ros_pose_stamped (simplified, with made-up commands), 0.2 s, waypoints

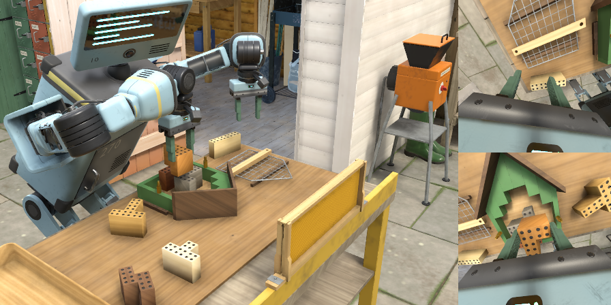R 404 -105 162, 0 -1 -100, -26 -97 1, 58. L 451 232 161, 0 0 -100, -73 -69 0, 53. Base. Camera 1091 -1177 754, -41 81 -42, 90 45 -1
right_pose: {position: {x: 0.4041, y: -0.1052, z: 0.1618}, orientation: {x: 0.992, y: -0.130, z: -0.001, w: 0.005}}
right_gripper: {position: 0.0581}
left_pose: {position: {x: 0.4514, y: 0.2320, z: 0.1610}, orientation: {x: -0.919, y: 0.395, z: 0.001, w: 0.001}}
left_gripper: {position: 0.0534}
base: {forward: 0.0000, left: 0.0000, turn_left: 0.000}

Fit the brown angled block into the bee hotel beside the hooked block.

right_pose: {position: {x: 0.4188, y: -0.0579, z: 0.1618}, orientation: {x: 0.993, y: -0.117, z: 0.003, w: 0.002}}
right_gripper: {position: 0.0472}
left_pose: {position: {x: 0.4517, y: 0.2324, z: 0.1610}, orientation: {x: -0.919, y: 0.394, z: 0.000, w: 0.001}}
base: {forward: -0.0002, left: 0.0001, turn_left: 0.000}
